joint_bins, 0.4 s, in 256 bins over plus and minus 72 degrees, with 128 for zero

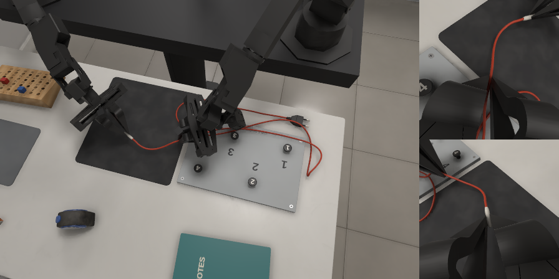R joints 45 48 65 22 31 144, 501 25 843, 29 56 -77, 91 -42 4, 5. L joints 27 28 100 39 33 117, 483 177 836, 19 -49 -85, -87 -48 8, 3. Camera 707 329 1467, -35 -12 -93, -26 97 -3

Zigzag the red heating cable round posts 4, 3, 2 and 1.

137 141 105 113 130 151 0 108 133 115 136 153 91 0
